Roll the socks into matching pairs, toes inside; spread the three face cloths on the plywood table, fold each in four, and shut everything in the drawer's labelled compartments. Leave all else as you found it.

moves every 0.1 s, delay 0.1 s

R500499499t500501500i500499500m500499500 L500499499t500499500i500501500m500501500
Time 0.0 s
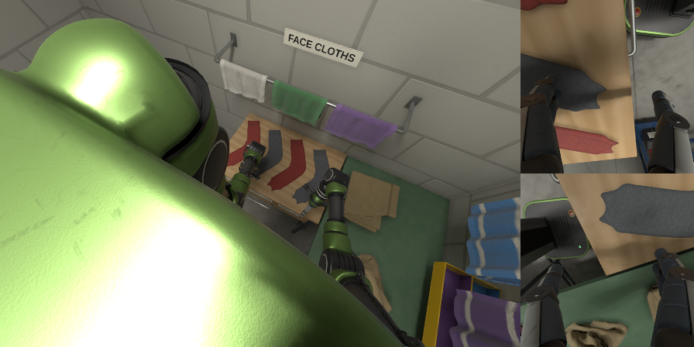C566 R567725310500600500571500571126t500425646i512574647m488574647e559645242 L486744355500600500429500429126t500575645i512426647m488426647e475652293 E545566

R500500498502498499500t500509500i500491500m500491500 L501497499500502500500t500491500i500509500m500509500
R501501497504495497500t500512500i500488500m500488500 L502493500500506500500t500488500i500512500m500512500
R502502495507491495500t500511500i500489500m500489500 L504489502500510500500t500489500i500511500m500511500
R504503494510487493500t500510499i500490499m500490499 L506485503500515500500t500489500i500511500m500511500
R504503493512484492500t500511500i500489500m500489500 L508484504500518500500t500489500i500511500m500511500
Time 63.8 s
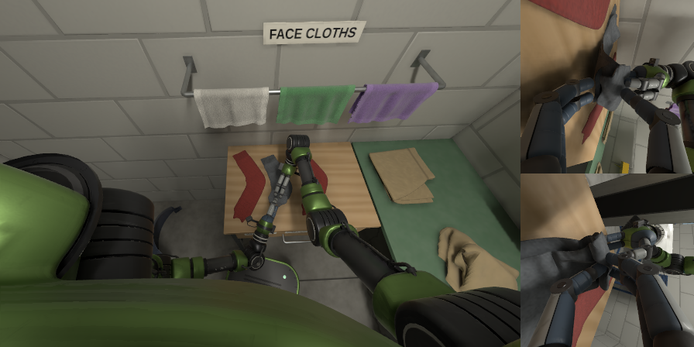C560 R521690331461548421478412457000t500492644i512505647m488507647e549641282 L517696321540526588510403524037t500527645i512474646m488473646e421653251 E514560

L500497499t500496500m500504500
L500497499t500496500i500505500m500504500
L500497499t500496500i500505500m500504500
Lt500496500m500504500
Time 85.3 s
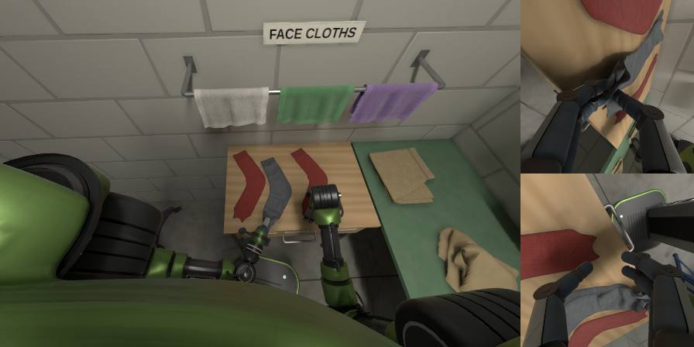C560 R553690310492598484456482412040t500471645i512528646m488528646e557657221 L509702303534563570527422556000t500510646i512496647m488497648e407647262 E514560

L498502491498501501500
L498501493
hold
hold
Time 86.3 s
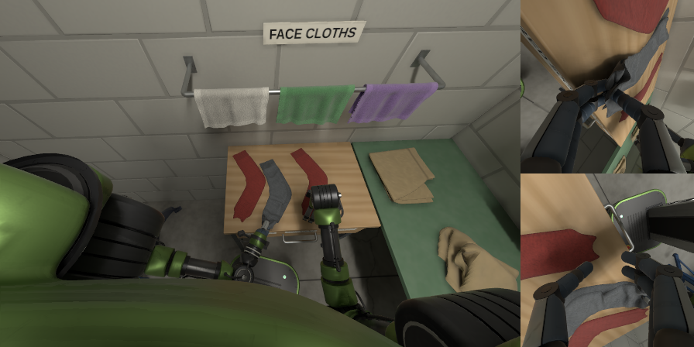C560 R553690310492598484456482412040t500471645i512528646m488528646e557657221 L508703301533566568529425559000t500510645i512496647m488497648e406646265 E514560

L502492504484501508500
L503491504481501509500
L503491505481501509500
L504491506481501509500
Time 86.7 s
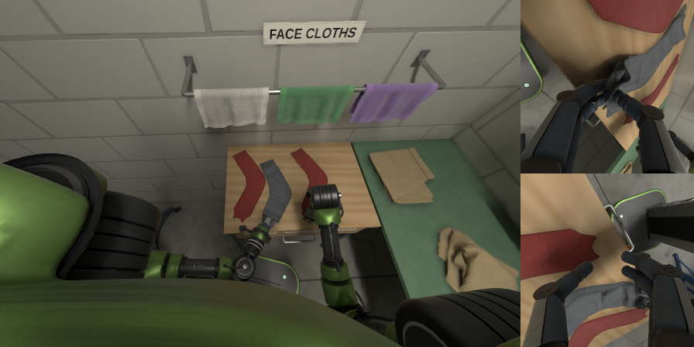C560 R553690310492598484456482412040t500471645i512528646m488528646e557657221 L508702301529576558535436568000t500510645i512496647m488497648e404645258 E514560

L505491507481501509500
L505491507481501509500
L505492508480500509500
L505493508480500509500
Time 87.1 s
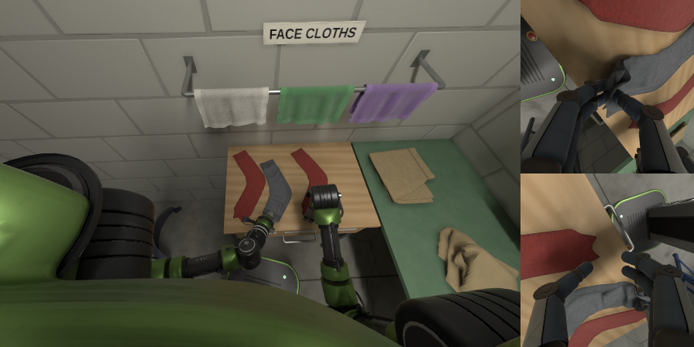C560 R553690310492598484456482412040t500471645i512528646m488528646e557657221 L509699304518591536542459581000t500509645i512495647m488497648e408647248 E514560

L506494509480500510500
L506495509481501510500
L506496509480501510500
L506497509480501510500
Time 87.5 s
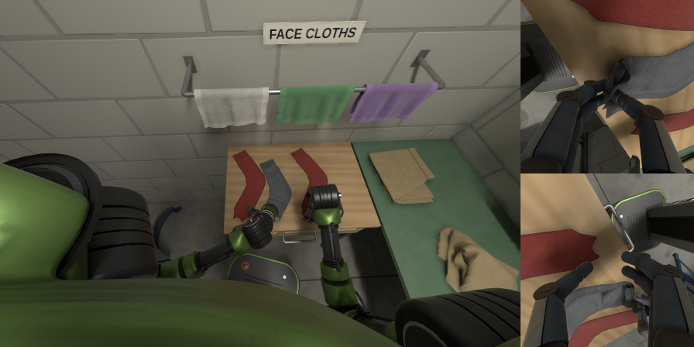C560 R553690310492598484456482412040t500471645i512528646m488528646e557657221 L511697306507599515545484588000t500509645i512495647m488496648e421652245 E514560

L506498510480501510500
L506498510481501510500
L506499510481500510500
L506500510481500510500
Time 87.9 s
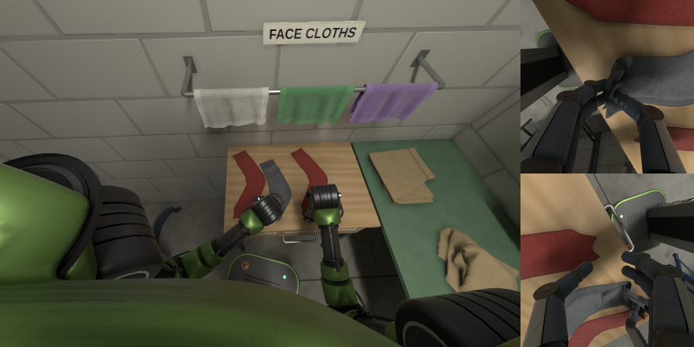C560 R552690310492598484456482412040t500471645i512528646m488528646e556657221 L512697309496600492546509588000t500509645i512495647m488496648e437656250 E514560

L506501511480500510500
L505501511480500510500
L505501511480500510500
L505502510481500510500
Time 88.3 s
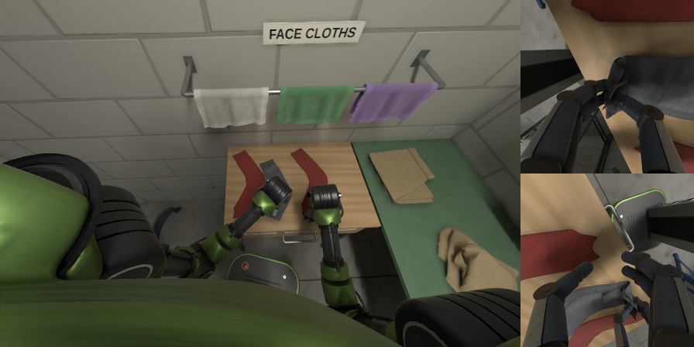C560 R552690310492598484456482412040t500471645i512528646m488528646e556657221 L514697312485595473544531584000t500509645i512495647m488496648e451657260 E514560

L505502510481500510500
L505503509481500510500
L505504509481500509500
L505505509481500509500
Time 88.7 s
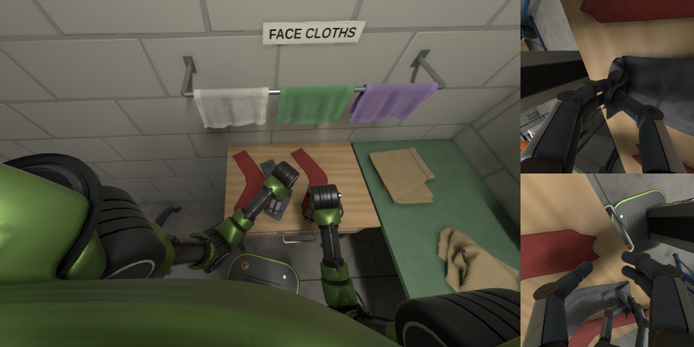C560 R552690309492598484456482412040t500471645i512528646m488528646e556657221 L516698315473582450538557573000t500508645i512495647m488496648e462655271 E514560

L504505508481500509500
L504505507482500509500
L503505507484500508500
L502505505487500507500
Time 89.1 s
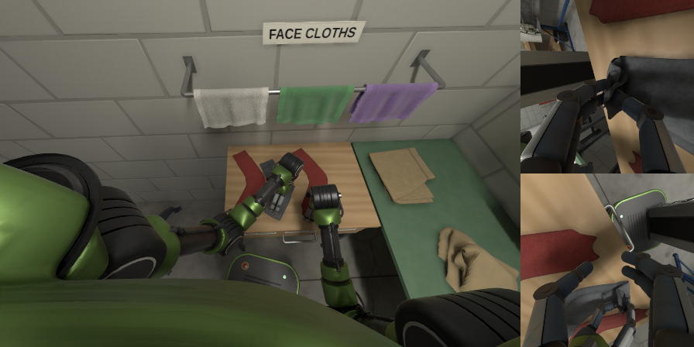C560 R552690309492598484456482412040t500471645i512528646m488528646e556657220 L517700317465566433531575558000t500508645i512495647m488496648e472651282 E514560

L501504503490500505500
L501502501494500503500
hold
hold
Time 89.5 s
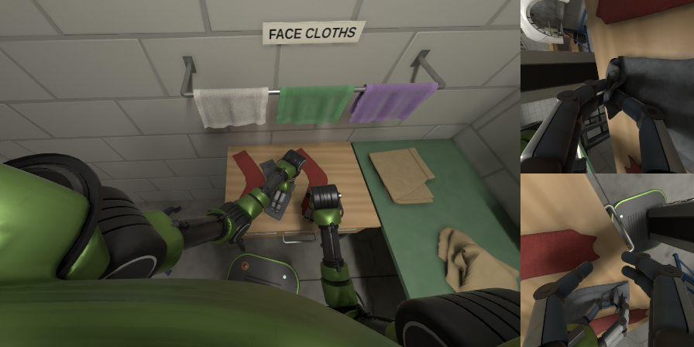C560 R552690309492598484456482412040t500471645i512528646m488528646e556657220 L518701319460553425525585547000t500508645i512495647m488496648e477647289 E514560

hold
hold
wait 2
R494500493503500499500t500505500i500496500m500495500 L499499500
R487501485505500497500 L500499501
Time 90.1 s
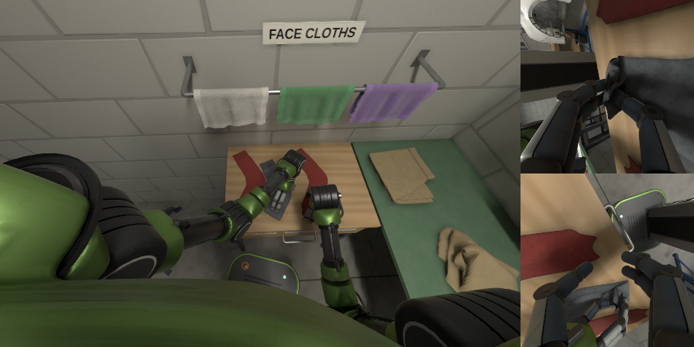C560 R552690309492598484456482412040t500471645i512528646m488528646e556657220 L518701319460553425525585547000t500508645i512495647m488496648e477647289 E514560

R478502477509500496500t500505500i500496500 L500500502
R472503472511501494500t500505500i500496500m500495500 L501500502499499500500
R469504472513501494500i500496500 L501500502
R469505475514501494500i500499500m500498500 L502500503
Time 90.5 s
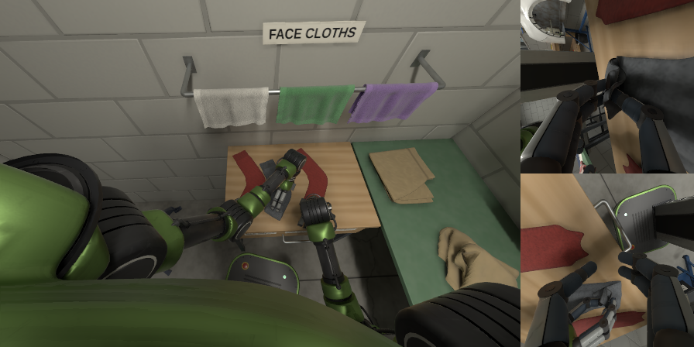C560 R545691302498600494454494411028t500477645i512523646m488522646e560655211 L518701320461553425525585547000t500508645i512495647m488496648e478647290 E514560

R470506479514501494500t500509497i500494498m500493498 L502501503
R471506483514501494500t500502500i500499500m500499500 L502501504500500501500
R471506486514501493500t500506498i500495499m500495499 L502501504
R472506489514501494500t500496501i500501501m500502501 L501500504
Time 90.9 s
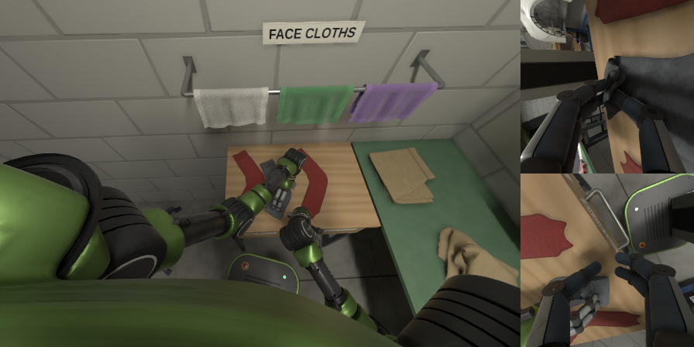C560 R535693296506599510454512412019t500483644i512519645m488518646e571652205 L519701321461552424524586546000t500508645i512495647m488496648e479645292 E514560

R473507494513500494500t500496501 L501500503500500500500
R473507499511500495500m500503501 L501501503
R472508505509500496500 L502501504
R472509511508500496500 L502501505
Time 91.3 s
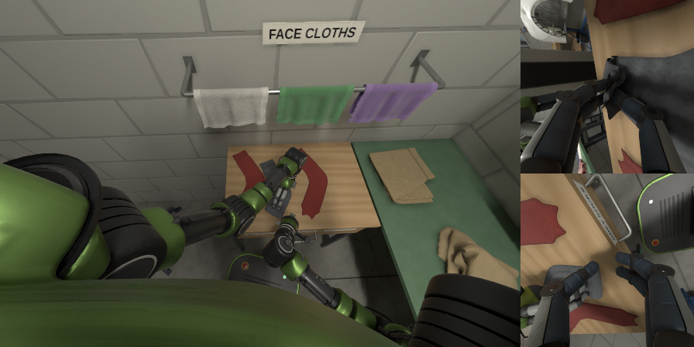C560 R527695295513596525455528415023t500479645i512520646m488519646e577653211 L520702322460552424523586546000t500508645i512495647m488496648e480644293 E514560

R473511517508500496500 L502501505
R474511521508500496500 L502501505
R477511523507500496500 L502501505
R481510523507500496500 L502501504
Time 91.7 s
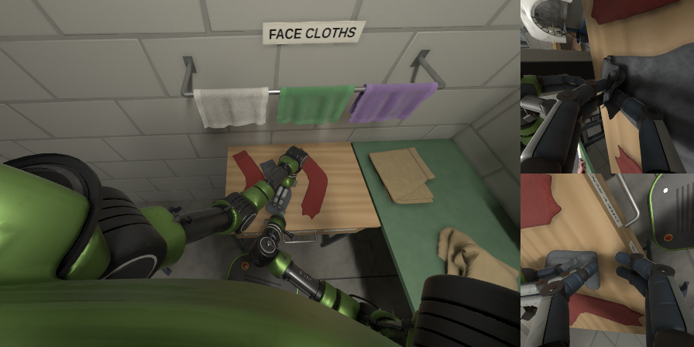C560 R518699301518593533456538418024t500479645i512520646m488520647e572655218 L521702324460551424523586546000t500508645i512495647m488496648e482643295 E514560

R486509521506500497500 L502501504
R491507518505500498500 L502501503
R496507516 L502500502
R499506514502500499500 L501500502
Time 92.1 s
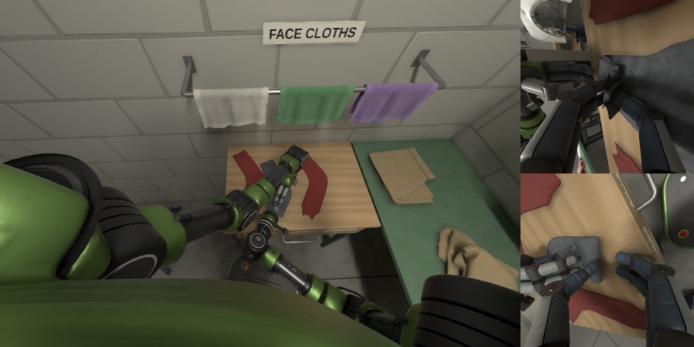C560 R514702309521590539458544421024t500479645i512520646m488520647e565656223 L522703326460552424524586546000t500508645i512495647m488496648e483642296 E514560

R502505512 L501500502
R502504509
R503503507 L501500501
R503502505
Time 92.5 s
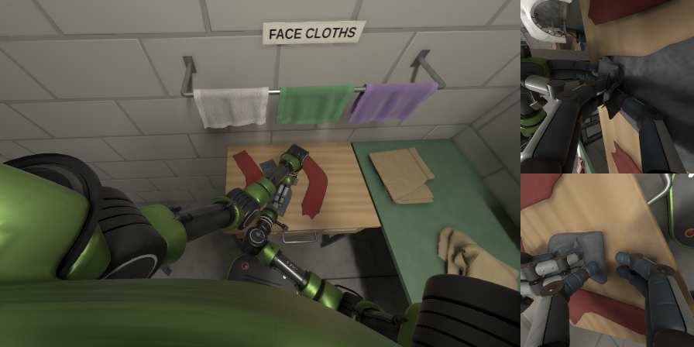C560 R515704313522589540458545421024t500479645i512520646m488520647e563657224 L522703327460552424524586546000t500508645i512495647m488496648e484641297 E514560

hold
hold
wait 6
R500500501
R501500503
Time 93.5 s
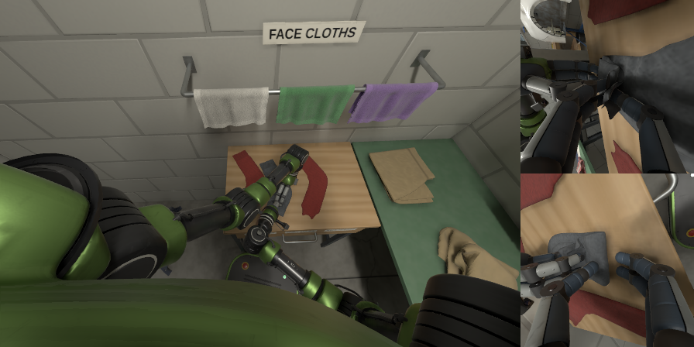C560 R515704314522589540458545421024t500479645i512520646m488520647e563657224 L522703327461552424524586546000t500508645i512495647m488496648e484641298 E514560

R502500505
R503500506
hold
hold
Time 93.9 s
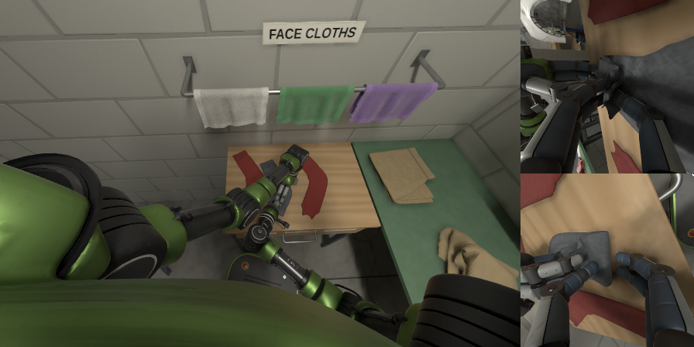C560 R516704315522589540458545421024t500479645i512520646m488520647e562657224 L522703327460552424524586546000t500508645i512495647m488496648e484641298 E514560

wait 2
R500500500t500504500i500497500m500496500
R500501500500500501500i500496500m500495500
Rt500504500m500495500
R500501500t500504500i500496500m500495500
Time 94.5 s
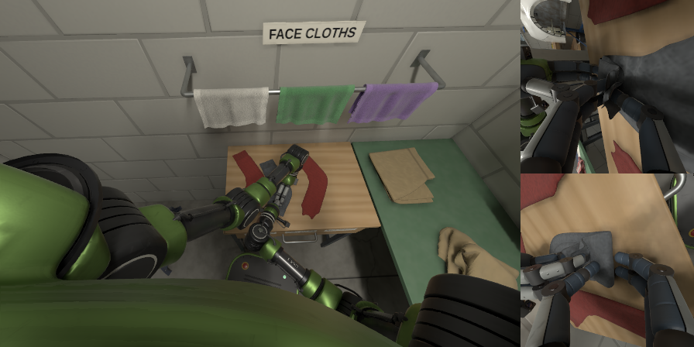C560 R516704316522589540458545421019t500482645i512518646m488517647e562657224 L522703327461552424524586546000t500508645i512495647m488496648e484641298 E514560

R500501500t500504500i500496500m500495500
R500502500t500504500m500495500
R500502500t500504500i500496500m500495500
Rt500504500i500496500m500495500
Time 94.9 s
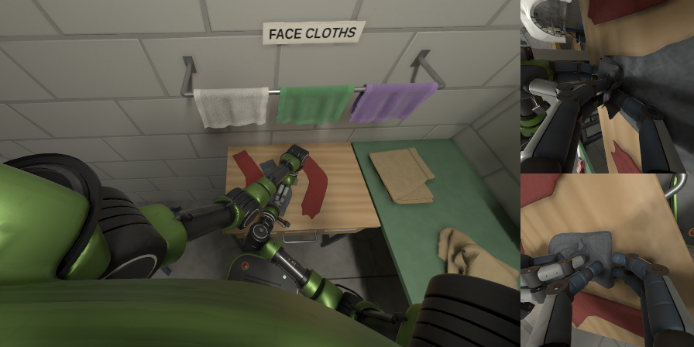C560 R517705316521589540458545421010t500486645i512514646m488512647e562657224 L522703327460552424524586546000t500508645i512495647m488496648e484641298 E514560

R501501501t500505500i500496500m500494500
R501501502t500505500i500496500m500494499
Rt500506499i500495500m500493499
Rt500501499i500495500m500493499
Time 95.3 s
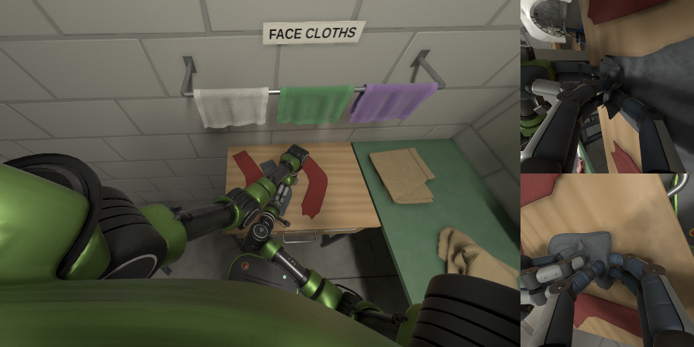C560 R517706317521589540458545421004t500488646i512511647m488508648e562657224 L522703327461552424524586546000t500508645i512495647m488496648e484641298 E514560

Rt500501499i500494499m500495499
Ri500493499m500498499
Ri500493499
Ri500493499 L499500499
Ri500495499m500496499
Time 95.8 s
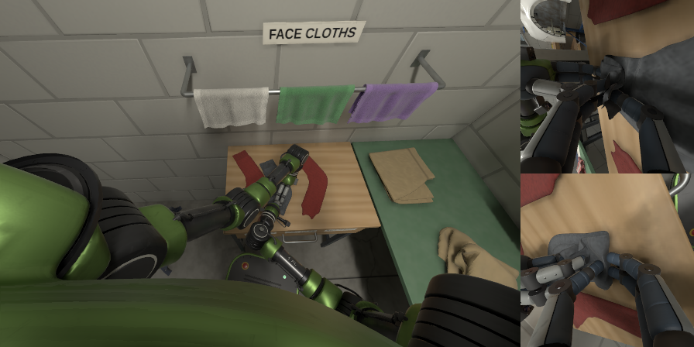C560 R517706317521589540458545421004t500486647i512507648m488508648e562657224 L522703327461552424524586546000t500508645i512495647m488496648e484641298 E514560

Rt500513494i500490495m500488495
Rt500523489i500483491m500481491
Rt500530483i500477487m500476487
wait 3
L499499499t500475485m500524486
L499498498t500486492i500511493m500512492
L499496498t500505499i500492498m500492498
L499495498t500518501i500481499m500483498
L500493500500499500500t500521502i500479500m500478499
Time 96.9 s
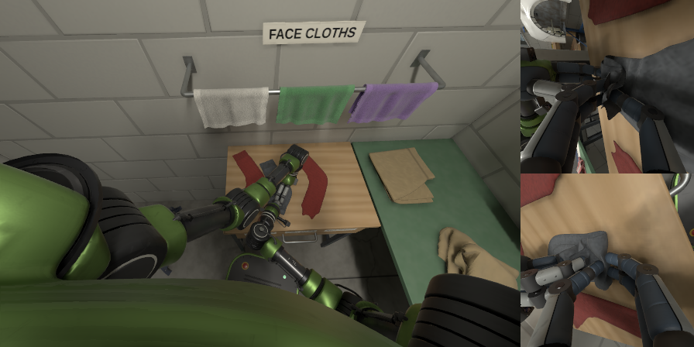C560 R517706317521589540458545421001t500488646i512506647m488506647e562657224 L522703327460552424524586546000t500508644i512493647m488494647e484641297 E514560

L502491502t500520502i500478501m500478500
L504489505501498499500t500514501i500479502m500479501
L505488509502497498500t500510500i500481501m500482501
L502489510504495497500i500483502m500486501
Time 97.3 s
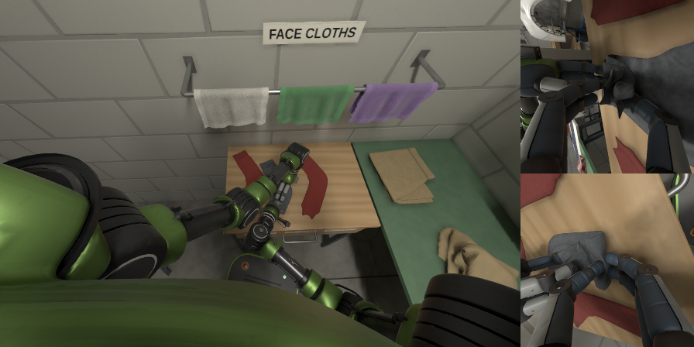C560 R517705317521589541458546422001t500488646i512506647m488506647e562657224 L523700328462552424524585547034t500529646i512479645m488476645e484640298 E514560

L498490511507492495500t500501500i500486502
L491492511509490492500t500494500m500496501
L485494511511488490500t500493500i500495501m500499501
R500500499500501500500 L479495511512487489500t500494500i500503500m500501501
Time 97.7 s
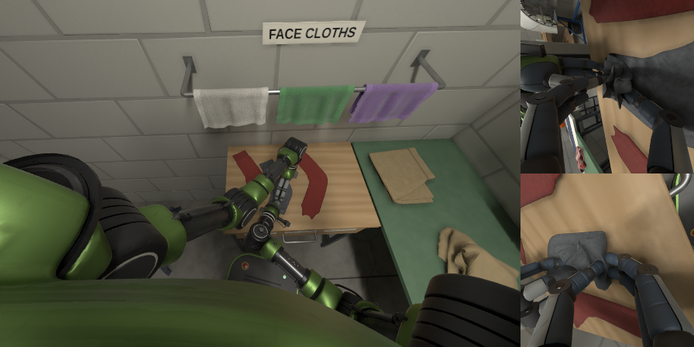C560 R517706317521589540458546422001t500488646i512506647m488506647e562657224 L523697332470559425524581554051t500533646i512464647m488465646e481642297 E514560

L475495510513486489500i500509500m500503501
L473495508513486489500i500510500m500506501
L472496506513486489500i500508500m500507500
L474496503513487489500m500506500
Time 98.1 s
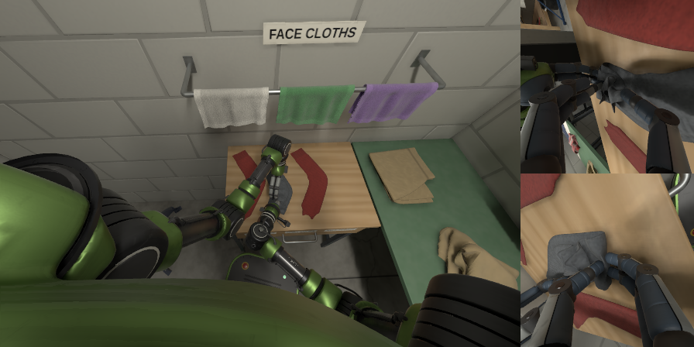C560 R517706317521589540457545422001t500488646i512506647m488506647e562657224 L516696336490572431524569569042t500527645i512469647m488468647e470649290 E514560

L476496500513487489500
L478496498513487489500
L478496497513486490500
L479497497513486490500
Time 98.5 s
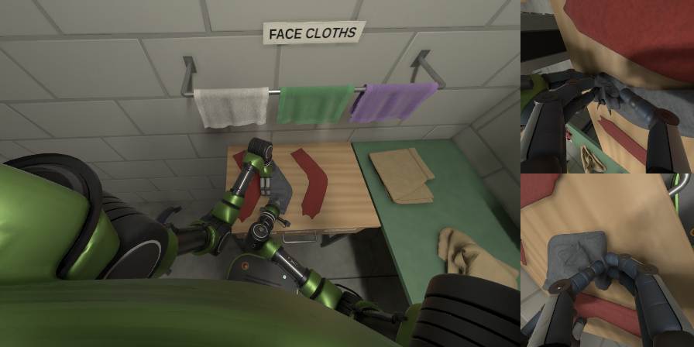C560 R517706317521589540457545422001t500488646i512506647m488506647e562657224 L509695337510582443521554581037t500527645i512474647m488473647e460654279 E514560

L480497496513486490500
L480497496513486490500
L480497496513486490500
L480497496514486490500
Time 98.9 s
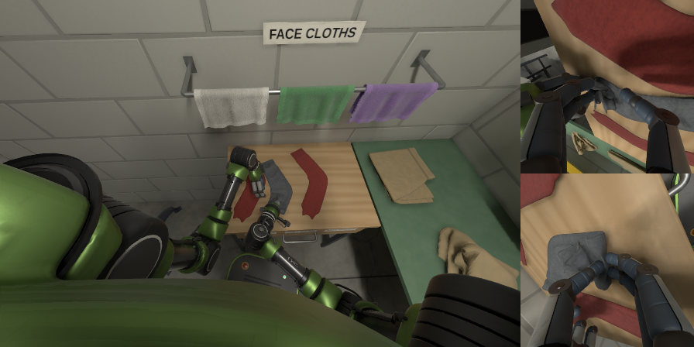C560 R517706317521589540457545422001t500488646i512506647m488506647e562657224 L502694337529587459512539591036t500527645i512474647m488474647e452657265 E514560

L480497496514487490500
L481497496514487489500
L481498496513486489500
L481498496513486489500
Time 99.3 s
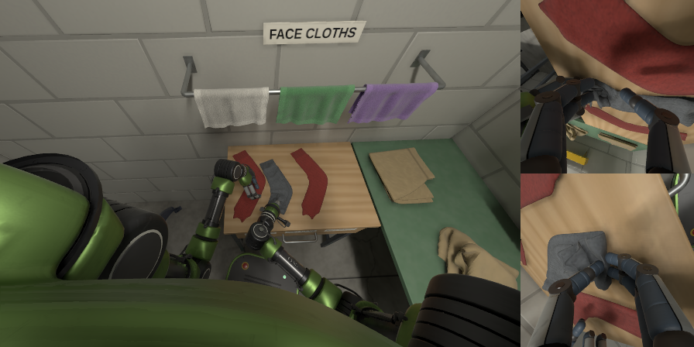C560 R517706317521589540457545422001t500488646i512506647m488506647e562657224 L496693337544587478501523597036t500527645i512474647m488474647e447657250 E514560

L481498496513486490500
L482498496514486490500
L482498496514486490500
L483499495513487491500
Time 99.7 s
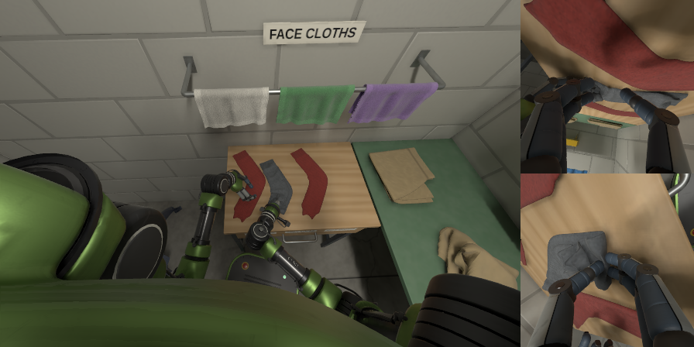C560 R517706317521589540457545422001t500488646i512506647m488506647e562657224 L490693336557582499487510599036t500527645i512474647m488474647e445654235 E514560

L484499496512488491500
L488499497509490493500
L491500498507492494500
L495500498
